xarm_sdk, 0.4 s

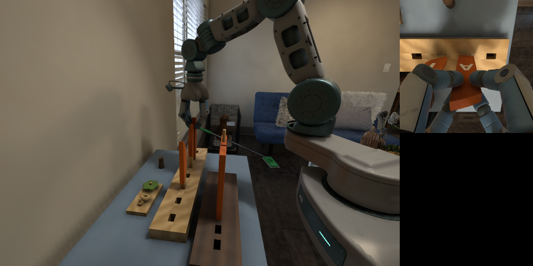R 462 -341 184, 0 0 -100, -74 -68 0, 19, tips 0 -19 157, 19 0 157, 0 19 157, -19 0 157. Base. Camera 374 371 405, 9 -94 -34, -100 -10 1
arm.set_servo_cartesian([462.3, -340.6, 183.9, -180.0, 0.0, -47.5])
arm.set_gripper_position(101)
arm.move_thumb(0.0, -18.8, 156.5)
arm.move_index(19.1, 0.0, 156.9)
arm.move_middle(0.0, 19.3, 156.9)
arm.move_ring(-19.5, 0.0, 156.9)
base.move(0.0, 0.0, 0.0)

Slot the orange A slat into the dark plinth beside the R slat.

arm.set_servo_cartesian([462.2, -340.7, 189.8, -180.0, -0.1, -47.5])
arm.set_gripper_position(16)
arm.move_thumb(0.0, 2.9, 143.0)
arm.move_index(-14.2, 0.0, 133.1)
arm.move_middle(0.0, -14.1, 133.1)
arm.move_ring(13.8, 0.0, 133.2)
base.move(0.2, 0.0, 0.0)
